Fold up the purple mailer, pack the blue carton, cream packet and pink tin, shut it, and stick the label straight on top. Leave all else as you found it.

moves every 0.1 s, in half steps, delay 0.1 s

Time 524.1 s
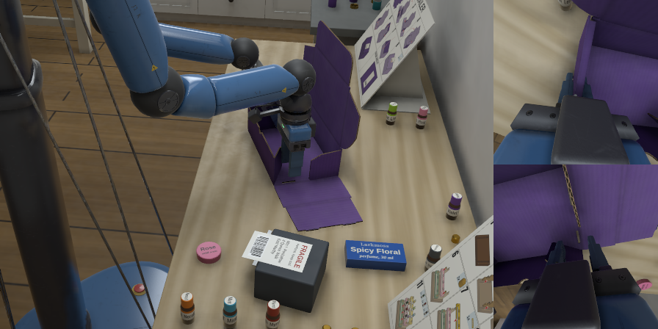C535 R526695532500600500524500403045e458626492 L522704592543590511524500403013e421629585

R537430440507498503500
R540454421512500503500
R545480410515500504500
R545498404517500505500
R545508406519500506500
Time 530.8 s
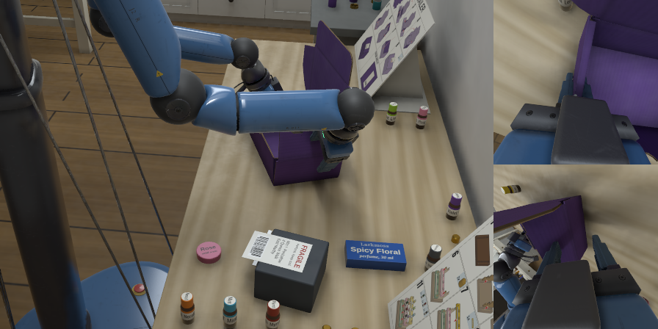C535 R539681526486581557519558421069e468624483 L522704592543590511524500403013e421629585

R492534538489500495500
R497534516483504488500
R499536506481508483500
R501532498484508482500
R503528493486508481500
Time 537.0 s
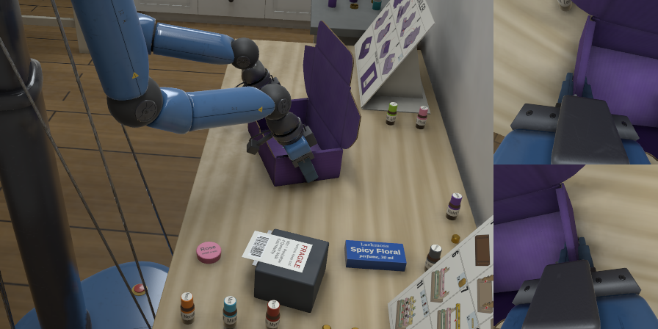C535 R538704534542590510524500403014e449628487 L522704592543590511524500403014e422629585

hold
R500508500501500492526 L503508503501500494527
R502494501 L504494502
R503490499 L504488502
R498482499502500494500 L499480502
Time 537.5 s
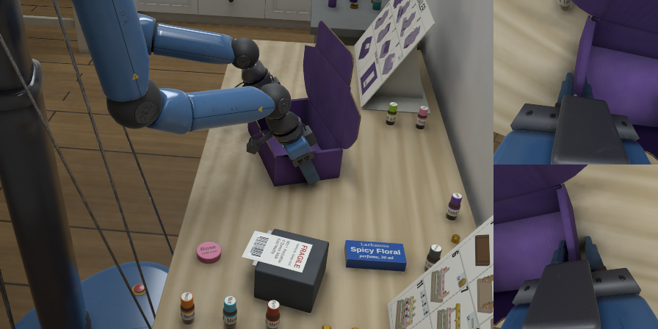C535 R538703534542590510524500403040e448628486 L522703592543590511524500403022e420629585

R483450495500500504500 L485448496498500504500
R468418488497500516500 L466418492495500517500
R460410476494500524500 L454412500493500525500
R460416461492500529500 L445418516493500532500
R462432442491500537500 L437432534491500537500
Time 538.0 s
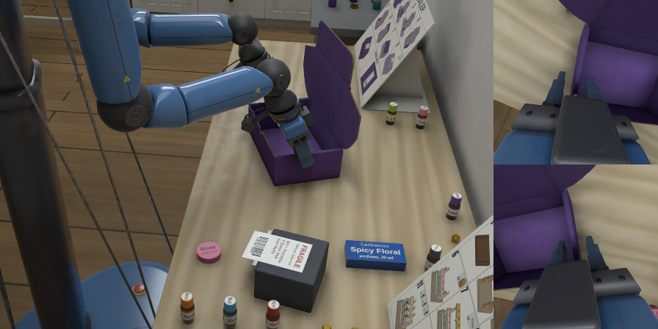C535 R532688531534594509524500403040e444629483 L516688592534594508524500403041e416629585

R465450430492500540500 L436448547491500537500
R476470449494500528500 L455470535493500527500
R489486476496500514500 L478488515496500514500
R495494491 L493494506499500506500
R497498497
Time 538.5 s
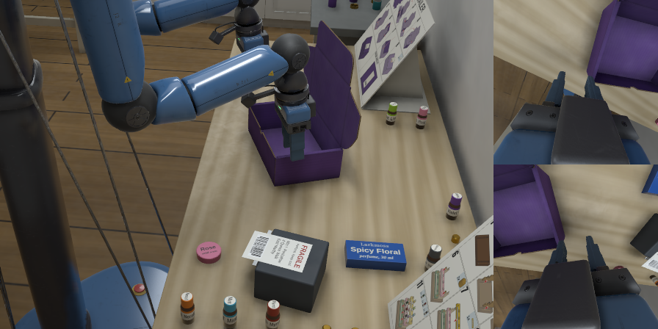C535 R524676518509600503524501403040e447628483 L503676600510600502524499403041e419629586

hold
hold
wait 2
L498500499
R498500499 L496500498
hold
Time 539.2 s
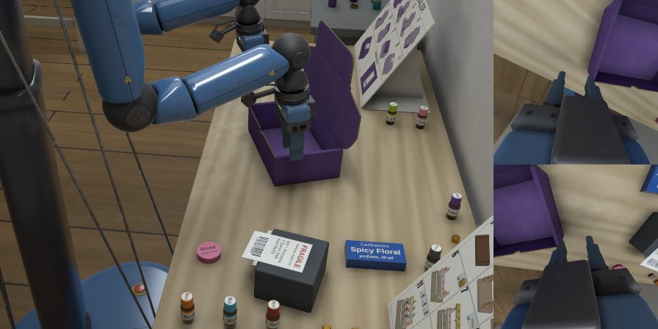C535 R524676517509600502524500403040e447628483 L503676600508600502524500403041e420629586

hold
hold
B502496502
B509486507
R502500496 B517473512
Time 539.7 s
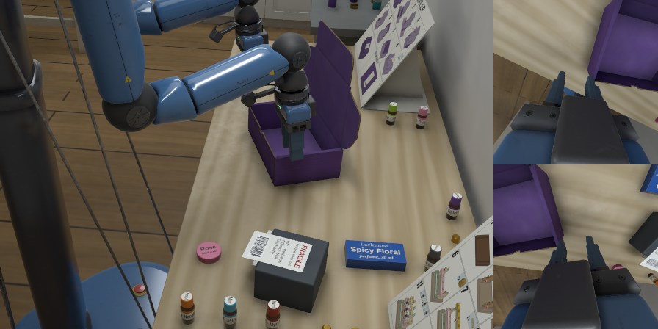C535 R524676517509600502524500403040e447628483 L503676600509600502525499403041e420629585

B522465515
B522465515
B517473511
B508487506
hold
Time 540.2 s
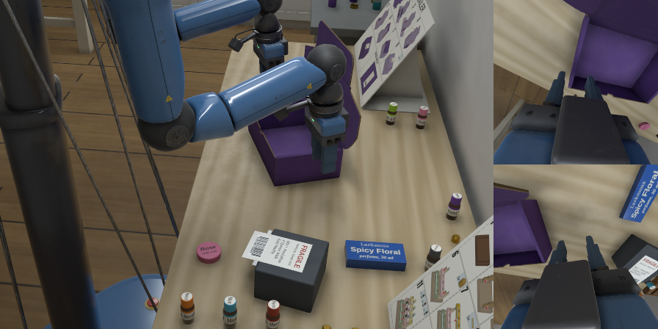C535 R540677507508600504529501404040e463628471 L515676588508600503529501404041e431629572

hold
L489498510
hold
hold
hold
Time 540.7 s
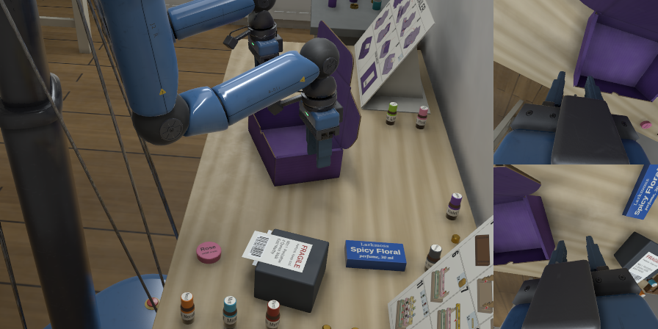C535 R537676510509600502529500404040e463628471 L512676592509600502530499405041e430629572

hold
hold
hold
R519508465499510502538
R546522424500520504500
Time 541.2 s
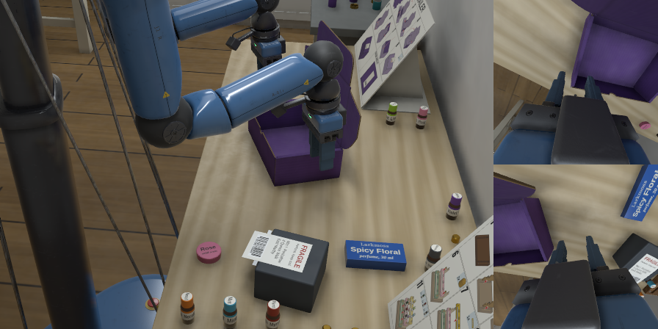C535 R539676508508600503528500404040e463628471 L512676591508600502530500405041e431629572

R557528409499524506500
R557528409499524506500
R553526412498524506500
R552524414498524504500
R552524415498524504500
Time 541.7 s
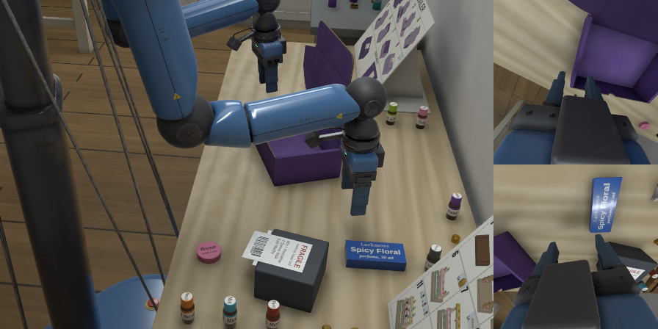C535 R554684484503600501506501400078e472627470 L513676590508600502530500404041e431629572

R550522419498522504500
R535514443498516504500
R516506474
R505502493498502499500
hold
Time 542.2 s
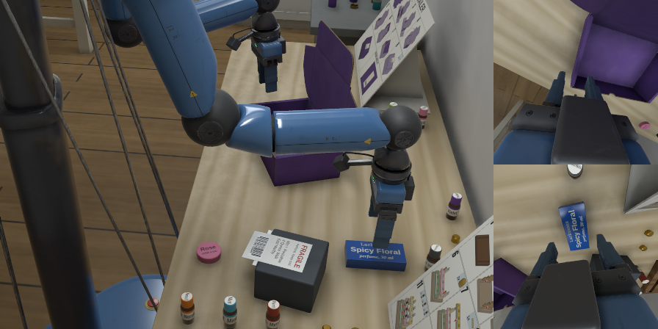C535 R563688469500600500492500400078e483624467 L513676590508600502530500404041e431629572

hold
hold
R502532501
R504564502
R504574502
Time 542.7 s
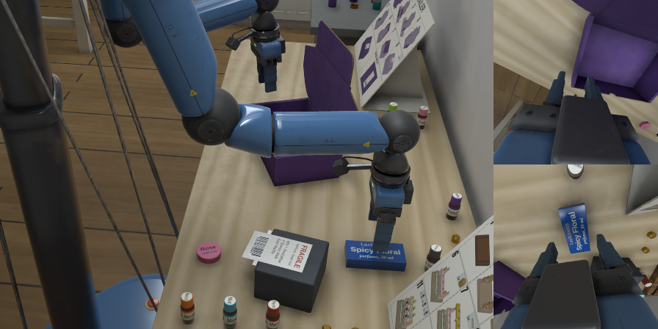C535 R563693469500600500491500400078e483624467 L513676591508600502530500404041e431629572

R502566501
R500544500
R498520499
R498506499
hold
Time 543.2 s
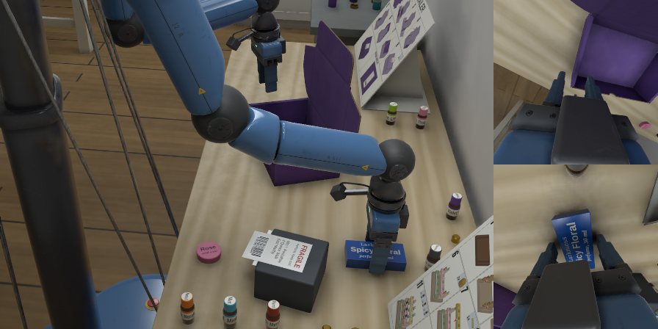C535 R563706469500600500491500400078e487623468 L513676590508600502530500404041e431629572

hold
hold
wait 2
R501498498
hold
hold
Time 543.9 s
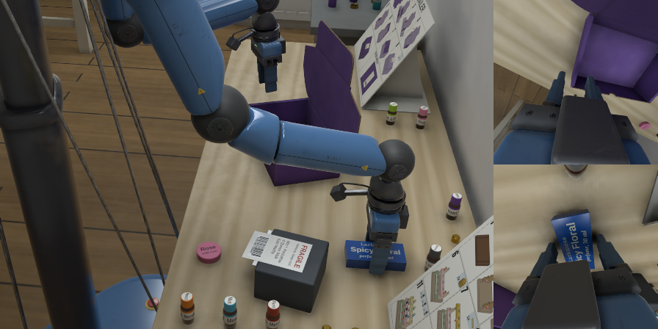C535 R564705469500600500491500400078e487623468 L513676590508600502530500404041e431629572

hold
R500500500500500500470
hold
hold
hold
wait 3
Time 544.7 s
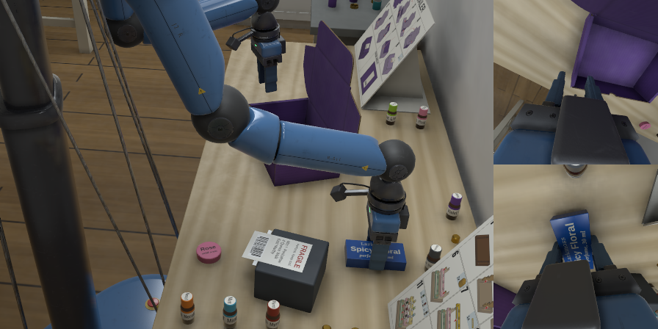C535 R564705469500600500491500400054e487623468 L513676590508600502530500404041e431629572

hold
R500492500 L494500519
R500482500 L487500551
R499464502 L481500575
R497442501 L478498582
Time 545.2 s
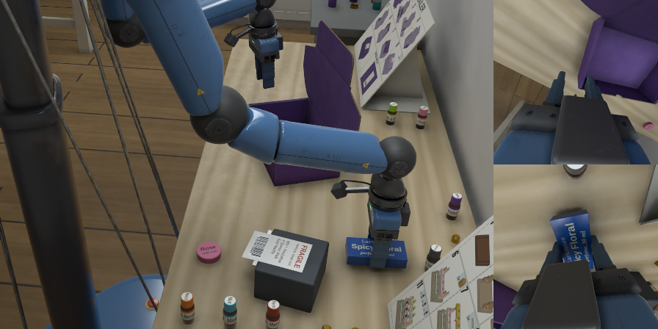C535 R564703469500600500491500400054e486623468 L511676598508600502530500404041e431629572

R499424502 L482498566
R500414500 L490500539
R487416516499508502500 L496500515
R463424545499524502500
R444436570500536500500
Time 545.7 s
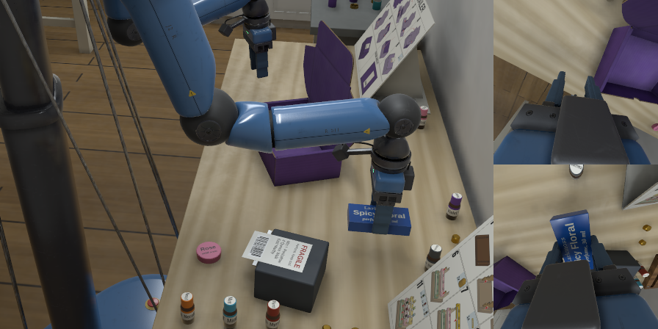C535 R561681472500600499486500401054e482625468 L508676610508600502530499404041e432629573

R432448582502540501500
R430458587502540501500
R429468589502540501500
R430474592501542503500
R433478595501542503500
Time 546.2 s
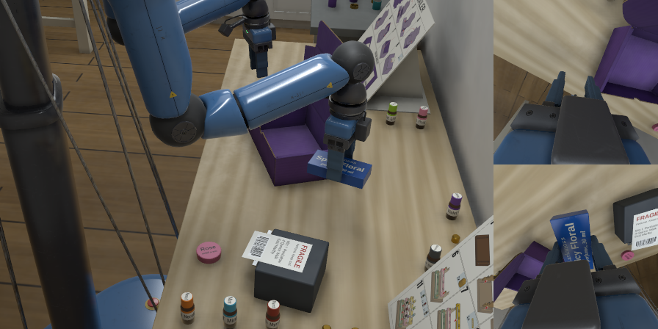C535 R543669495501600500451500413054e469628471 L508676610508600502530500404041e432629573

R436482599502540501500
R437486601502540501500
R442494604502540501500
R450502607502540501500
R462514610502540501500
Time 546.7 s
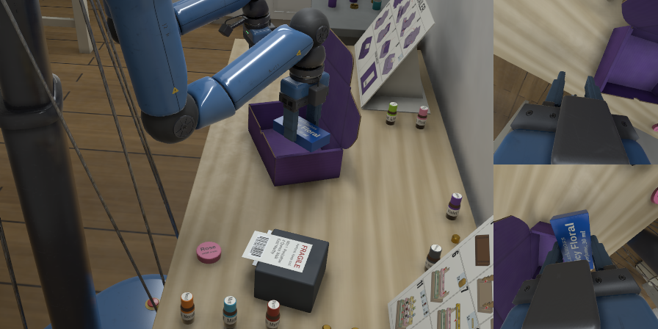C535 R526665522501600500422500438054e465628474 L508676610508600502530500404041e432629573

R478526612502540501500
R498542606500542500500
R525558594500542500500
R534554569502532501500
R523530534503518499500
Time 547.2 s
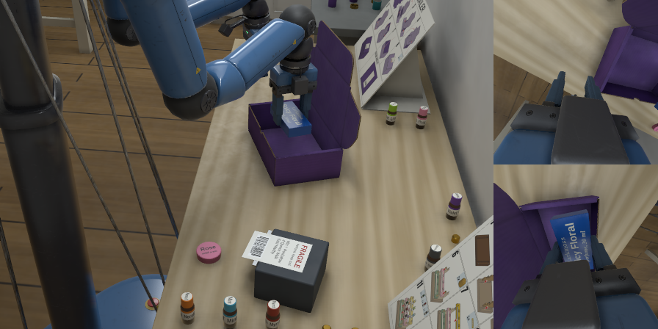C535 R525676549500600499404499471054e473625488 L508676610508600502530500404041e432629573

R509512510
hold
R500500500
hold
hold
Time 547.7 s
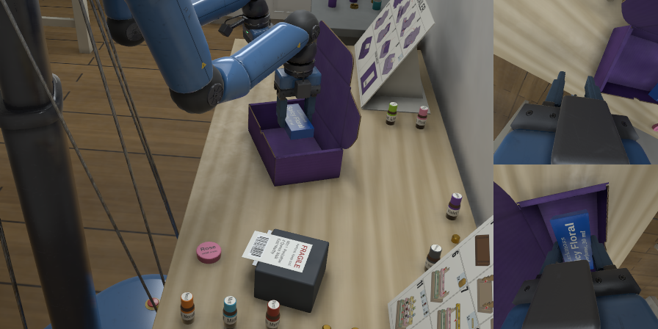C535 R527679552501600500403500476054e476623491 L508676610508600502530500404041e432629573

hold
hold
R500498500 L501498498
R500498500 L501498498
hold
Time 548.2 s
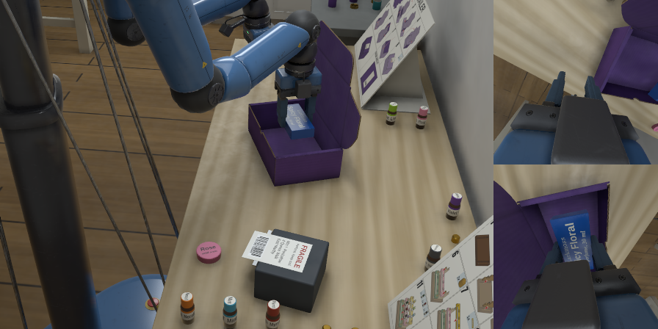C535 R528679552500600500403500476054e476623491 L508676610508600502530500404041e432629573

hold
R512528503
R524556504
R528566506500502500500
R524566504
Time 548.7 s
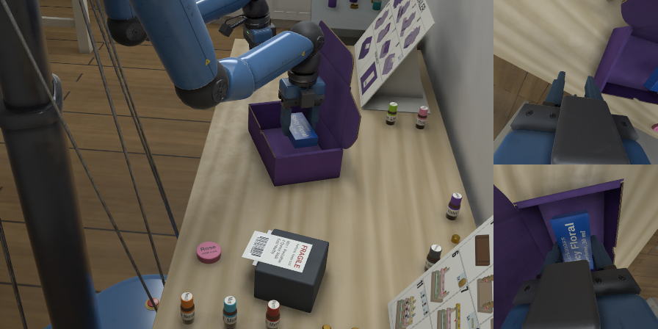C535 R531687553500600499403500476054e478622493 L508676610508600502530500404041e432629573

R516568503
R506566501 L500500500
R502548501
R500526500
R500514500
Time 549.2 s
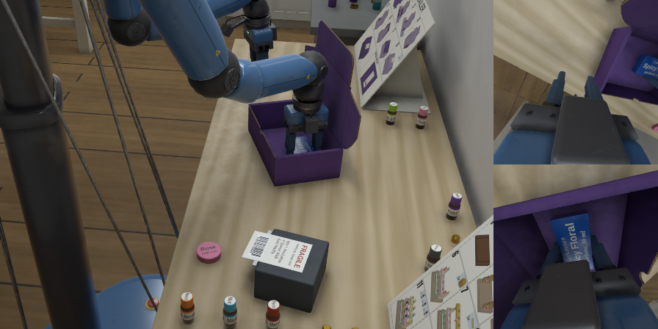C535 R534703554500600499403500476054e483619498 L508676610508600502530500404041e432629573

R500508500
hold
R498502499500500500500
hold
hold
R498502499500500500510
R498502499500500500508
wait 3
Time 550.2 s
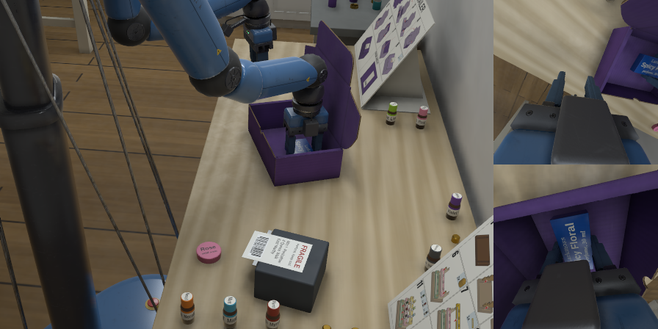C535 R534705553500600500403500476056e483618498 L508676610508600502530500404041e432629573

hold
R500492500
R500478500
R500458500
R500436500
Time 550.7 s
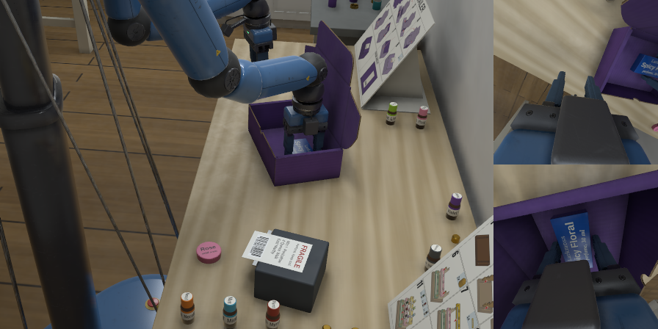C535 R534703553500600500403500476062e483619497 L508676610508600502530500404041e432629573

R500416500
R498402499
R501402478
R501414442
R500434409
